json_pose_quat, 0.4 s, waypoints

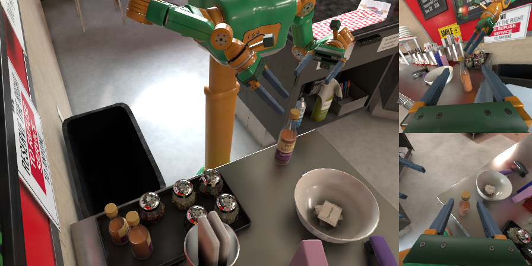R 386 -97 221, 54 51 -66, 69 -73 0, 56. L 323 56 212, 46 -89 -7, -89 -45 -11, 80. Camera 851 -549 760, -62 29 -73, 43 90 -1
{"right": {"position": [0.386, -0.097, 0.221], "rotation": [0.152, -0.848, -0.336, -0.380], "gripper": 0.056}, "left": {"position": [0.323, 0.056, 0.212], "rotation": [0.320, 0.602, -0.416, 0.602], "gripper": 0.080}}

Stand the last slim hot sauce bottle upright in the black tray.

{"right": {"position": [0.388, -0.092, 0.217], "rotation": [0.158, -0.846, -0.337, -0.383]}, "left": {"position": [0.322, 0.056, 0.213], "rotation": [0.320, 0.601, -0.417, 0.602]}}
